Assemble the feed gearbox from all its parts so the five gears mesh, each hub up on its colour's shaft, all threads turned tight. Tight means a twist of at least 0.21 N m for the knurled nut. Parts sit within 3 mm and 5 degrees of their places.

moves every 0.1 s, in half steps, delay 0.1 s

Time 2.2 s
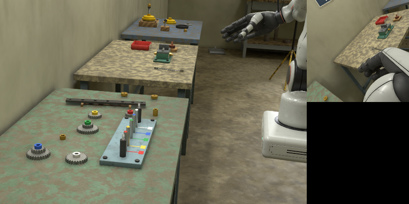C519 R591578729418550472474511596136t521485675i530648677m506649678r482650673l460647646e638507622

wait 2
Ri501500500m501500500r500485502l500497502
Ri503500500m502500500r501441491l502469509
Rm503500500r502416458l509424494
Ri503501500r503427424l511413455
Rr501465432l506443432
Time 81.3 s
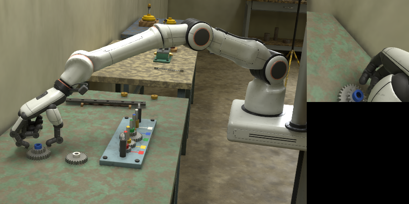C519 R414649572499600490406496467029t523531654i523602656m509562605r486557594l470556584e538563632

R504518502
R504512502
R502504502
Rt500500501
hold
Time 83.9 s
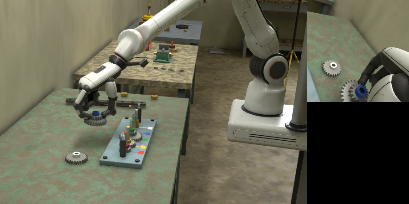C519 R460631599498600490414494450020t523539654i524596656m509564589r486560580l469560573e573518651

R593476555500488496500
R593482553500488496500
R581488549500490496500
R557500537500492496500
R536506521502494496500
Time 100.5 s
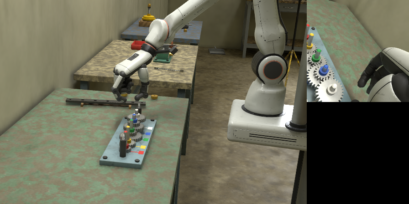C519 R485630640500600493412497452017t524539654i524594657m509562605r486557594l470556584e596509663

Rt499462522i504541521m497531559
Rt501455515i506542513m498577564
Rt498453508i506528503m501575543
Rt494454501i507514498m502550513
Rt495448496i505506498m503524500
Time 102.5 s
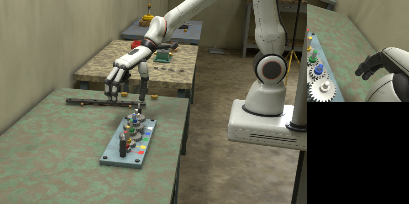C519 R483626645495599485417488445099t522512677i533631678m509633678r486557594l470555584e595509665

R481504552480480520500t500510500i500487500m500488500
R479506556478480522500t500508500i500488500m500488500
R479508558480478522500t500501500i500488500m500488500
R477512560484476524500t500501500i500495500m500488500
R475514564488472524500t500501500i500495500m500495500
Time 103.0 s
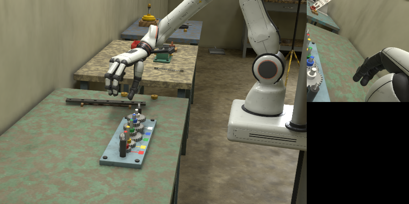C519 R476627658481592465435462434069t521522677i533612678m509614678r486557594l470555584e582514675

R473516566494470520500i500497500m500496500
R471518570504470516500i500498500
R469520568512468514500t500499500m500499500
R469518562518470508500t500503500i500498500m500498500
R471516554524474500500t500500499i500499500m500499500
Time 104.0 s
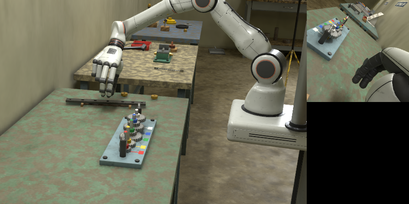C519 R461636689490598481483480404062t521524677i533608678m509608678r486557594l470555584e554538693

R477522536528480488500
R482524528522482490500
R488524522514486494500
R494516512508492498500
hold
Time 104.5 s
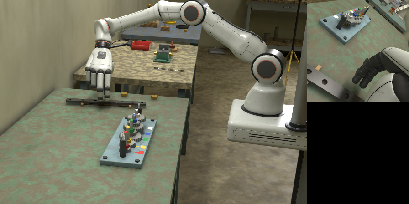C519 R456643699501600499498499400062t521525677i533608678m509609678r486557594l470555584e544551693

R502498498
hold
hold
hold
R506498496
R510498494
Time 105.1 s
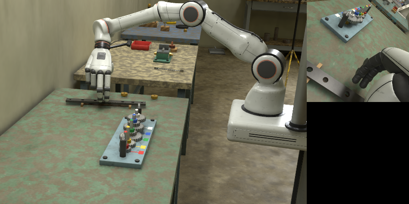C519 R456643699501600500498500400062t521525677i533608678m509609678r486557594l470555584e543552692

R510496494
R508496496
hold
R504498498
hold
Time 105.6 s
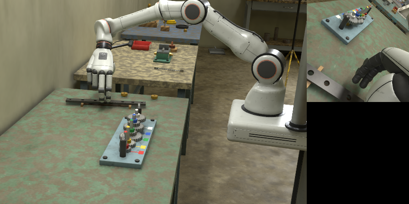C519 R458643697500600500498500400062t521525677i533608678m509609678r486557594l470555584e544549692

R502498500500502500500
hold
hold
R502512500t500503500i500497500m500497500
R502526500t500509500i500492500m500492500
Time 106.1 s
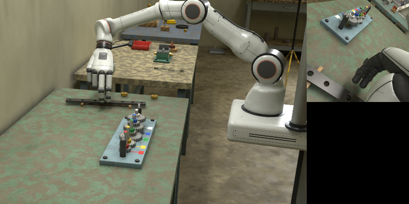C519 R458643697501600500497500400062t521525677i533608678m509609678r486557594l470555584e545549692

R502530500t500512500i500488500m500488500
R502522500t500512500i500488500m500488500
R502512500t500511500i500488500m500488500
Rt500510500i500488500m500488500
Rt500511500i500495500m500495500
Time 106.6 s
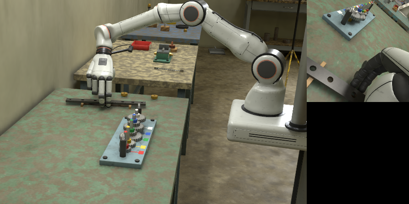C519 R458649697501600500498500400034t522538677i533593678m509594678r486557594l470555584e543551692

Rt500501500i500500499m500500499
Rt500510497i499495498m500495498r500500498l500500499
Rt501519493i498488496m499489495r500500496l501500496
Rt502528490i498484495m499485494r500500496
R504496498r500500496l501501496
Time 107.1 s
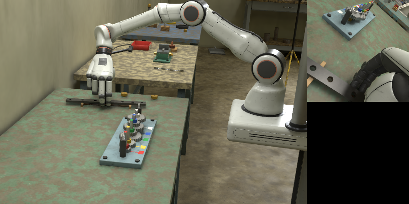C519 R458649697501600500498501400025t522543677i533589678m509589678r486557592l470555583e543551692

R504478496498504500500t503528491i498485496r500500496l501501496
R504456490498510500500r500500496
R508432472500520502500r500501496l500501497
R515424450500530502500r500501496l500501497
R519432436500534500500
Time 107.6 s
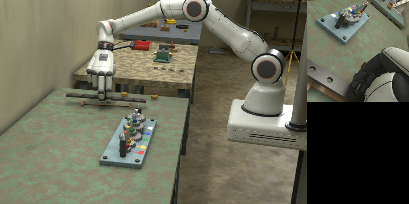C519 R459642694501600500489500401024t521543676i534588678m509589677r486557586l470557577e547544690

R521446430500536500500r499501496l500501497
R521460428500536500500
R523464430498536500500
R521468430498536502500r500502498l500501499
R521472432500536502500
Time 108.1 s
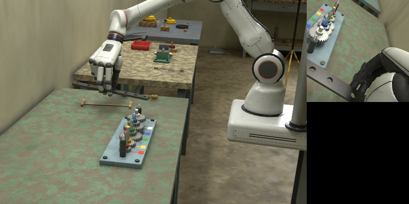C519 R464629676501600500457501410024t521543676i534588678m509588677r486558581l469558573e564525679

R521476430500536502500
R521478432498536502500r499502499
R521480432498536500500
R521482434500534500500
R521482434500534502500
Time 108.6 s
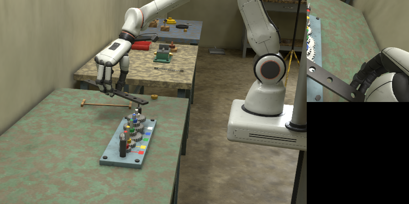C519 R469625657501600500428500430024t521543677i534588678m509588677r486560579l469559573e580514669

R521484436500534502500
R519486440500532500500
R517488444500528500500
R515490452500524500500
R515490456498522500500
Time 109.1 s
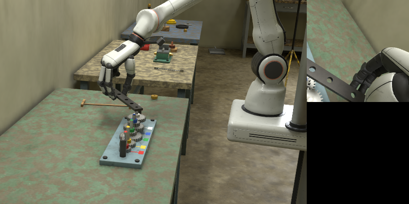C519 R473622640501600500410501456024t521543677i534588678m509588677r485561579l469559573e592510662

R513490462498520502500
R513492464500518502500
R512492466500516500500
R512494466498516500500
R512494468498516500500
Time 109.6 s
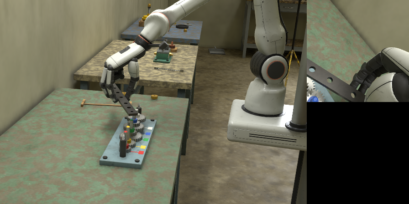C519 R476621629500600500404500473024t521543677i534588678m509588677r485561579l469559573e597508660

R512494466500516500500
R513494464500516500500
R513494462500518498500
R515496456500520498500
R515498450500522500500
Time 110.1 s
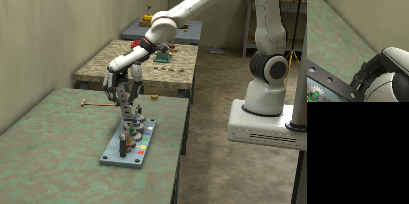C519 R479622620501600500401501489024t521543677i534588678m509588677r485561579l469559573e598508657

R519502446500524500500
R519504446498524500500
R515508458498520500500
R508510474500516500500
R506506488
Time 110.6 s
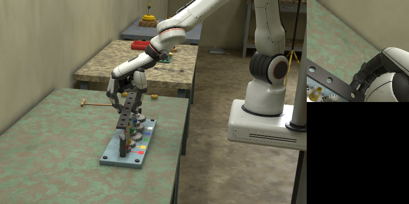C519 R482623606500600500401500510024t522543677i534588678m509588677r485561579l469559573e595509652

hold
R502494502
hold
R502496502
R506498504498502500500
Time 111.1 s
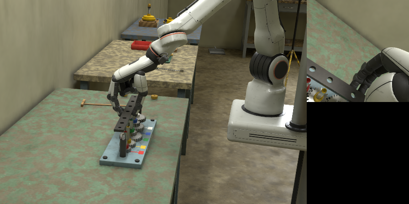C519 R483625604500600500401500514024t522543677i534588678m509588677r485561579l469559573e594510651

R510500504
R510502504
R510502502i498485495m500488496
R510502502498502500500
R510502504
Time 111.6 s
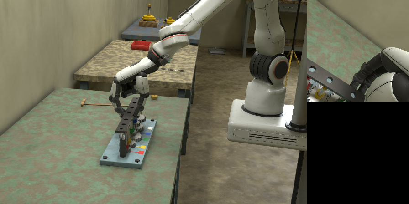C519 R485626604500600499401501515024t522543677i534588678m509588678r485561579l469559573e595510651

R510502504498502502500
R510504504
R506506502
R502506502
R502506502
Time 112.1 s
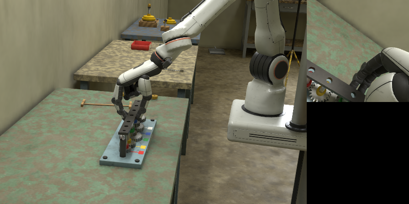C519 R486629605499600498401500516024t521543676i534588678m510589678r485561579l469559573e596509651

R502508502
R502508500
R502506500
R502506502
R502506502
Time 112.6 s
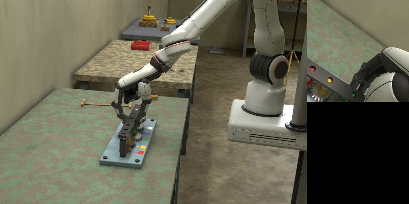C519 R486632605500600498401500516024t522543677i534588678m510589678r485561579l469559573e594510650

R502506502
hold
hold
R502500502t503520494i498489496m499491496
Rt501506499i499497499m500497499
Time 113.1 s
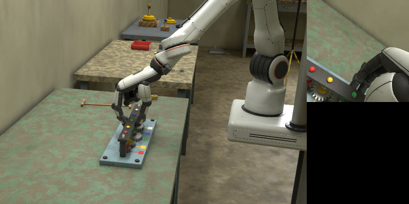C519 R486633605499600498401500516024t522543677i534588678m510588678r485561579l469559573e593510650

R502498502t500499500i500501500m500501500
R502496502t500499500i500502500m500502500
R502496502t500499500i500502500m500502500
R502492502t500498500i500502500m500502500
R504478510502502500500t500494500i500507500m500506500r500499502l500499502
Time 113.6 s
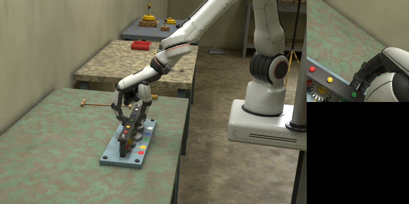C519 R486633605500600498401500516029t522540677i534590678m509591678r485561579l469559573e593510650

R506466520504506502500t500489500i500512500m500511500r500499505l501497504
R511466546512510506500t500487500i500514500m500514500r500498505l501497508
R517474570520514510500t500492500r500498509l501499505
R521484584524516514500r500499506l501500503
R523494588526518516500m499501500r500500505l501500502
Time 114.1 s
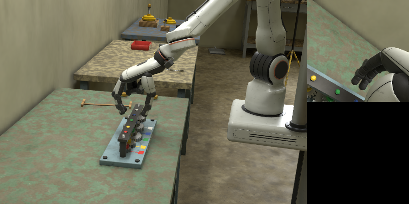C519 R488626614495600506403494523056t521527677i534605678m510605678r486558586l469556579e599508653

R521502588526518516500r500500503l500500502
R521506590526518516500r500500503l500500502
R523508596526520516500l500500502
R523510598522522516500r500499502l501500502
R521512602516522516500l501500502
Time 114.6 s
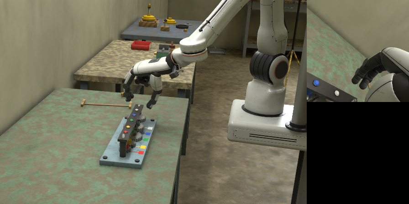C519 R493626640483594530410473535058t521527677i534606678m509606678r486558592l469556582e604507656

R521514604512522516500l501499502
R522514608506522512500
R520514608500520510500
R520516610494522506500
R520516606488522504500
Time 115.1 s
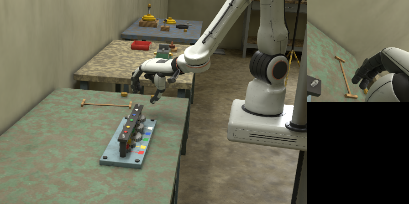C519 R498629668478589539423459549058t521527677i534606678m509606678r486557594l470555585e605507658

R518514606484520500500
R517514604480520498500
R517516604476520494500
R515516600474520492500
R515516600474518492500
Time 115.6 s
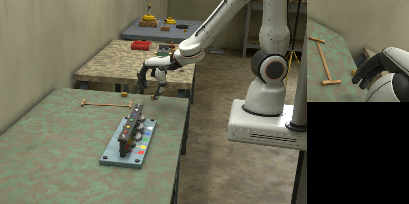C519 R504634696486596526433472569058t521527677i534606678m509606678r486557594l470555585e609507663

R515518596476518492500
R515522594478518490500
R511524586480514490500
R509524568486512494500
R507520544494510496500
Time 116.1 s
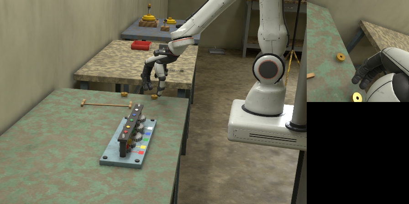C519 R508641720499600503444497583058t521527677i534606678m509606678r486557594l470555585e603507667

R506512520498506498500
R502502506
hold
hold
R498512498502500500500t500504500i500496500m500497500
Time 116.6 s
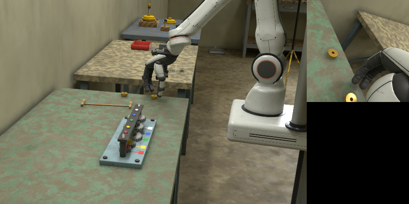C519 R509644726500600499448501585058t521527677i534606678m509606678r486557594l470555585e599508670

R498524498504500500500t500509500i500491500m500491500
R500526498t500513500i500487500m500488500
R500518498t500512500i500487500m500487500
R500510498t500512500i500487500m500487500
Rt500511500i500494500m500489500
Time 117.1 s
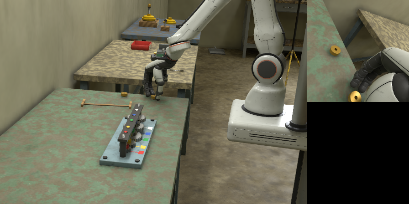C519 R509649725500600501448500585034t521538677i534593678m509594678r486557594l470555585e595509671

Rt500507499i500493499m500494499
Rt501504498i499498499m500498498
Rt501509497i499496499m500496498r500501498l500501498
R500500500t501515495i499495498m500493497r500500496l501500496
R500486494502496502500t502517495i499494498r500500496l501501496
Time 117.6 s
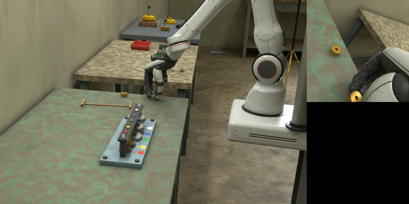C519 R509649725500600500448500585023t521541677i533584678m509587678r486557593l470555584e595509671

R496468482502492502500t501515496m500492497r500500496l501501496
R491454452500484500500r500500496l501501496
R485450422500478500500m500491496r500501496
R481452406500472500500r500501496l500501497
R479458404498470500500r500501496l500501497
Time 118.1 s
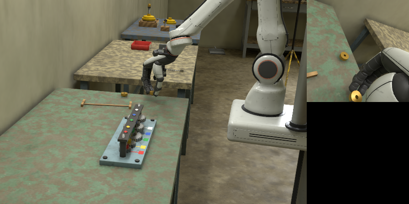C519 R506640715499600501439499579020t522544676i533583677m509587678r486557587l470557578e604507667

R479464402498470498500
R479468402498468498500r499501496l500501497
R479468400496466500500
R479470398496466500500
R479474400496468500500r500502498l500501498
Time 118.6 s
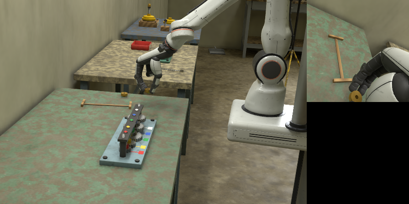C519 R500630689500600502419499558020t522544676i533583677m509587678r486558581l469559574e614506663

R477476400496468500500
R477476400498468500500
R479478396498468500500
R479484400496470500500
R479488404496472500500
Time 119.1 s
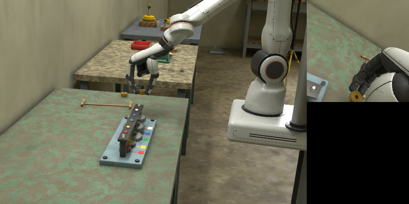C519 R494624661500600503405499532020t522544676i533583677m509587678r486560579l469560572e616506663

R485500428496480500500
R491508452496486500500
R496508476496492500500
hold
hold
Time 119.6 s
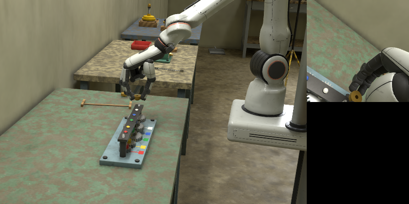C519 R490624644500600502401500515020t522544676i533583677m509587678r486560579l469560572e611507662

hold
R502500500
R504502496
R506502494
R508502492
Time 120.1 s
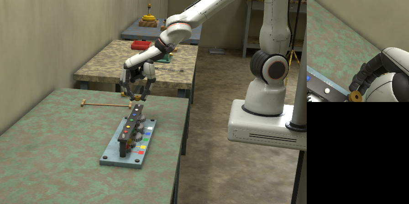C519 R491624644500600501401500515020t522544676i533583677m509587678r486560579l469560572e611507662

R508502492
R506504492t500513497i499494498r499501500
R504506496
R504508498
R502508500
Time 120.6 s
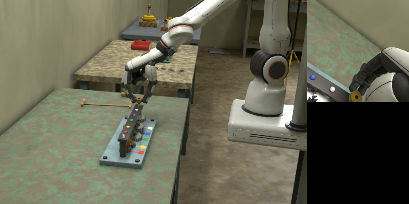C519 R492626641500600501401500515020t521543676i533583677m509587678r485560579l469560572e611507662

R502508502
R502506502
hold
R502502502
hold
Rt500512497i499496499m499493497
R502502504498498500500t500505499i500498500m500497499
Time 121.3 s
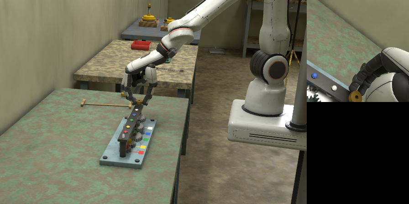C519 R492628641500600501401499515020t521543677i534583677m509587678r485561579l469560572e610507662

R502504504t500499500i500501500m500501500
Rt500499500i500501500
R502502504t500498500i500502500m500502500
R512500514t500498500i500502500m500502500
R526498524t500497500i500503500m500503500
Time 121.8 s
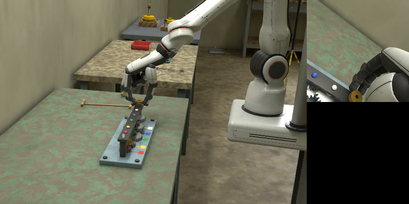C519 R492628641500600500401500514024t521541677i534585677m509588678r485561579l469560572e610507662

R535498541t500499500i499501499
R535502553i498495498
R491502536i497487496r501500500l499500500
R436500503i498487497
R436498471500500498500i500499500m500501500r501498503l500499502
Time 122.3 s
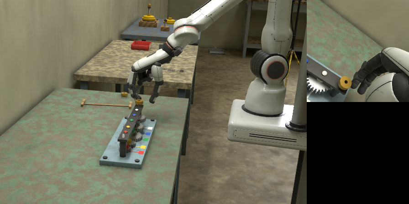C519 R496628650499600499401499514030t521539677i533589677m509591678r485561579l468560572e615506663

R481498452t500501500i501505501r500497509l502496505
R497494444i501506502m500501500l502497508
R483496440t509504500
R495496454t512511499r499500503
R526496470t508515498l501500502
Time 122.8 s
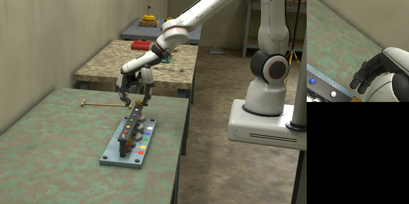C519 R488628639501600500401501514041t518529678i534591678m509592678r486558588l469556579e604507660

R550496481t502505499r500500502l501500502
R552498481t498500500i500501500r500500503l500500502
R530500504l500500502
R501500538t497498500r500500502l500500502
R495500560m499499500
